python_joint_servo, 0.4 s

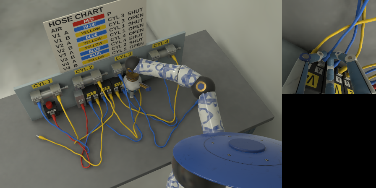R joints -158 -64 -112 72 -63 74 -52, 652 108 64, 13 0 -99, -8 100 -1, 7, tips 0 -15 146, 8 7 144, -4 8 143. Torso joints 508. Base. Camera -216 440 1387, 52 -23 -82, -42 -91 -1
arm.servo_j([-2.759, -1.121, -1.948, 1.251, -1.103, 1.296, -0.901])
arm.gripper.move(0.007)
arm.move_thumb(0.000, -0.015, 0.146)
arm.move_index(0.008, 0.007, 0.144)
arm.move_middle(-0.004, 0.008, 0.143)
torso.move(0.508)
base.move(0.000, 0.000, 0.000)

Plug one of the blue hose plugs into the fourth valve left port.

arm.servo_j([-2.755, -1.111, -1.947, 1.258, -1.111, 1.285, -0.897])
arm.gripper.move(0.006)
arm.move_thumb(0.000, 0.009, 0.131)
arm.move_index(-0.011, -0.006, 0.130)
arm.move_middle(0.011, -0.009, 0.129)
